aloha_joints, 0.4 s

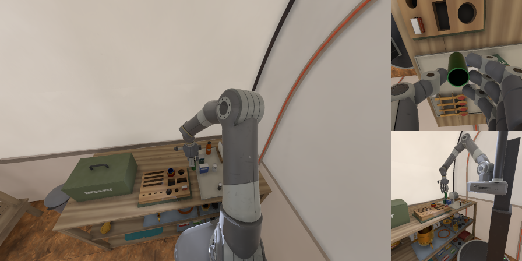R joints 20 33 28 112 -42 51 29, 555 5 221, -2 -8 -100, 96 -28 0, 32, tips 0 -26 175, 30 23 177, 0 29 178, -30 22 177. Torso joints 840. Base. Camera 22 134 959, 74 -21 -64, -27 -96 0
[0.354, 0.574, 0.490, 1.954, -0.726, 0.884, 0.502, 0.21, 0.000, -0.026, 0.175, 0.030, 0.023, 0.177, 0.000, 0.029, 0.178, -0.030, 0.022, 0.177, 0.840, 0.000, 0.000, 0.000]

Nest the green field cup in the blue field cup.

[0.143, 0.673, 0.485, 1.791, -0.803, 1.012, 0.644, 0.11, 0.000, -0.021, 0.173, 0.030, 0.023, 0.177, 0.000, 0.022, 0.176, -0.030, 0.022, 0.177, 0.839, 0.000, 0.000, 0.001]
